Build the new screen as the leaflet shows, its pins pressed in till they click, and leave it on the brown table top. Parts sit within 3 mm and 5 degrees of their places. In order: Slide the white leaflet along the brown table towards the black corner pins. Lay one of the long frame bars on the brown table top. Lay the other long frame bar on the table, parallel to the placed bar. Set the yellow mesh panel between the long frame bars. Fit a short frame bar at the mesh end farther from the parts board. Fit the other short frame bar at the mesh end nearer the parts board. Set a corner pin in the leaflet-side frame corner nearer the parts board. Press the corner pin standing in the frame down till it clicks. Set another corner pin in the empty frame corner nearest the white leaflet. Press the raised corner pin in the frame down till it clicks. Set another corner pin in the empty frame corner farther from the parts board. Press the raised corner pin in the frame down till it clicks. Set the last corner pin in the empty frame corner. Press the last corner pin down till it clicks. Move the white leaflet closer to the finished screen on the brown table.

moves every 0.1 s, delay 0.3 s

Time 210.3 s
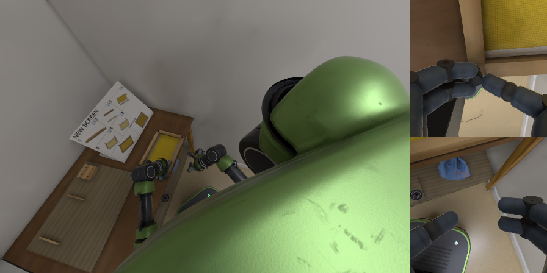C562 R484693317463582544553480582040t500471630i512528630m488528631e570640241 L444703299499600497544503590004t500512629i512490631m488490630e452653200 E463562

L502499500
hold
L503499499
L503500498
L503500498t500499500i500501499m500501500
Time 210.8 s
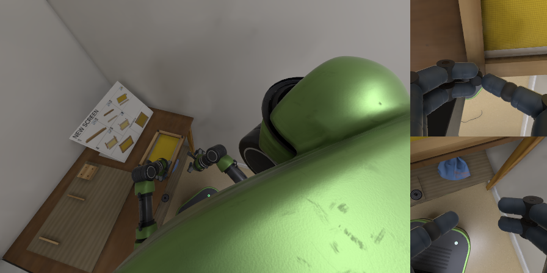C562 R484693317463582544553480582040t500471630i512528630m488528631e570640241 L444703299499600497544503590004t500512629i512491630m488490630e452653200 E463562

hold
L502500499
L501500499
L500500500
hold
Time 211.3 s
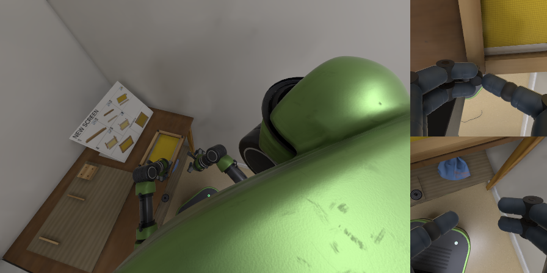C562 R484693317463582544553480582040t500471630i512528630m488528631e570640241 L445703299499600497544503590004t500512629i512490630m488490631e452653200 E463562

hold
hold
hold
hold
L500500500
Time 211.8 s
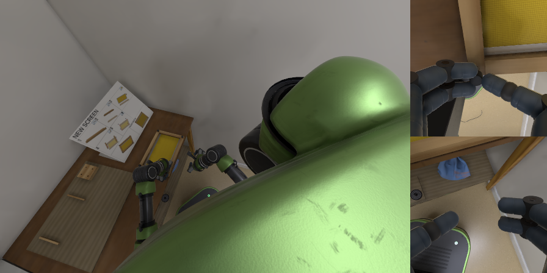C562 R484693317463582544553480582040t500471630i512528630m488528631e570640241 L445703299499600497544503590004t500512629i512490630m488490631e452653200 E463562

L500501500
hold
L500501500
hold
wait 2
Li500501500
